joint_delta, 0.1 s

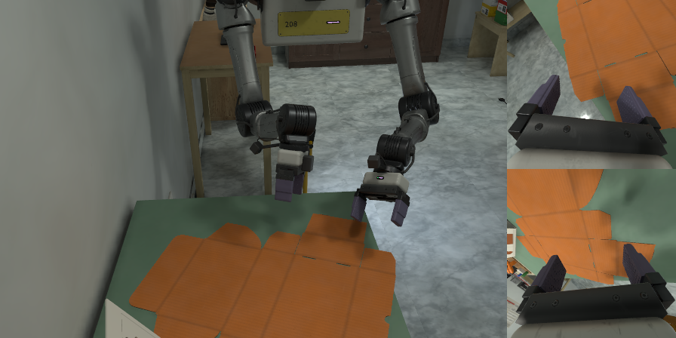R joints 22 -6 -17 96 -14 -99 124, 558 -111 126, 39 -14 -91, -85 32 -41, 94. L joints 24 13 -31 87 19 -48 161, 625 86 93, 72 -36 -59, -63 -71 -33, 94. Torso joints 410. Base. Camera 1503 -191 783, -85 0 -53, 2 100 -4

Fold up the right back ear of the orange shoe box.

R492501498508499495500500 L492502500509497497503500 B519500501
